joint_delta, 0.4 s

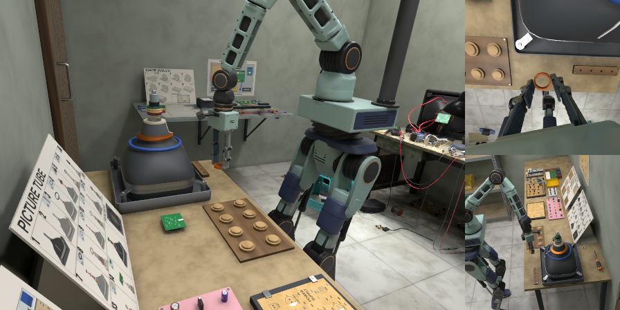R joints -5 46 -20 119 43 21 -65, 433 -83 101, 1 1 -100, 26 -97 0, 42. Torso joints 425. Base. Camera 857 801 480, -44 -83 -34, -89 45 6

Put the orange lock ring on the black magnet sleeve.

R440389414483362634509489 B500500500
